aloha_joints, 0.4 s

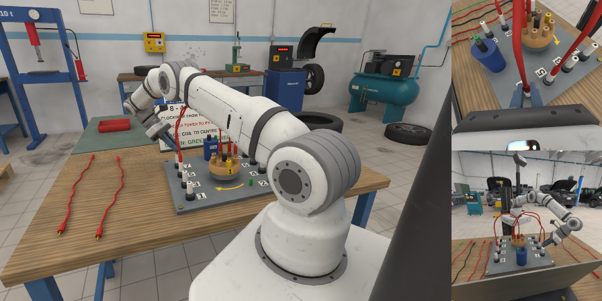R joints 11 70 45 -25 99 144, 655 -217 106, -59 -31 -75, -47 88 0, 13. Torso joints 527. Base. Camera -31 344 475, 56 -72 -40, -79 -61 0
[0.200, 1.228, 0.782, -0.442, 1.719, 2.515, 0.12, 0.527, 0.000, 0.000, 0.000]

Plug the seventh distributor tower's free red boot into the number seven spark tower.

[0.200, 1.236, 0.782, -0.441, 1.709, 2.518, 0.00, 0.527, 0.000, 0.000, -0.001]
